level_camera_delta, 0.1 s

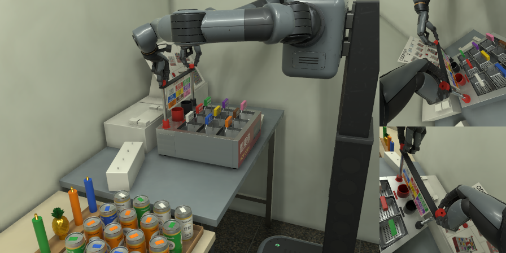R -13 411 1636, 2 100 0, -100 2 -10, 18, tips 16 29 123, 25 64 124, 6 62 123, -14 43 56. L -129 414 1391, -1 100 0, -27 0 -96, 17, tips 16 -30 123, 25 -64 125, 6 -62 124, -14 -43 57. Base. Camera 741, -2 40 91, 100 5 0

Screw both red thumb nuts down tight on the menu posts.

R498502502501546501485t505532487i499483494m500487494r500500500 L499500501499536500485t504469488i499518493m500513494r500500499 B500500500
